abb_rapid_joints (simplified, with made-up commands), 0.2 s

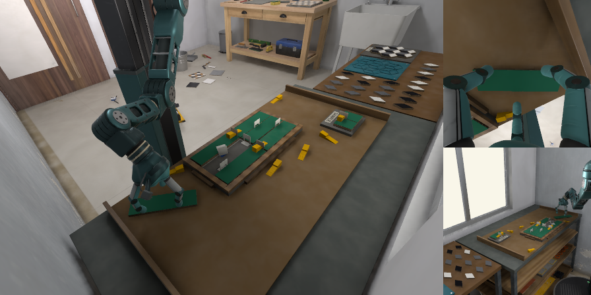R joints 83 42 67 39 -97 110, 210 -517 56, 0 -1 -100, -100 8 0, 95, tips 0 -56 153, 48 28 152, -48 28 152. Torso joints 635. Base. Camera 521 -842 563, -26 72 -64, 96 28 -7
MoveAbsJ [83.3,41.8,66.5,39.3,-96.8,109.8], v10, fine, tool0;
g_MoveTo 94.6;
Set_thumb [0.0,-55.6,152.7];
Set_index [48.4,27.9,152.4];
Set_middle [-47.9,27.7,152.3];
Set_torso [635.3];
Set_base [0.0,0.0,0.0];

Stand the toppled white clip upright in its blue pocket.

MoveAbsJ [83.2,42.0,67.1,39.4,-97.5,110.4], v30, fine, tool0;
g_MoveTo 94.5;
Set_thumb [0.0,-55.5,152.7];
Set_index [48.3,27.6,152.5];
Set_middle [-47.8,28.2,152.2];
